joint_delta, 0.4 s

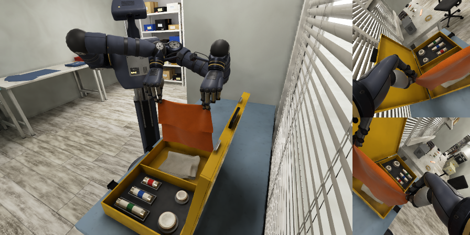R joints 112 0 -100 100 -103 97 -59, 476 67 322, 2 -1 -100, 91 -41 3, 0, tips 16 36 124, 23 48 125, 6 45 125, -10 43 56, -22 42 51. L joints 59 40 -30 92 67 -89 -5, 607 238 323, 1 -2 -100, -80 60 -2, 0, tips 13 -38 124, 24 -47 125, 5 -49 125, -10 -43 56, -22 -42 51. Torso joints 754. Base. Camera 1191 13 622, -86 15 -48, 21 98 -7

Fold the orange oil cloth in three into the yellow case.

R456488452496459475537500t502529487i496486493m498488492r500500500l501499500 L453485488472477564454500t505470487i495513494m499512493r500500500l501500500 B500500500
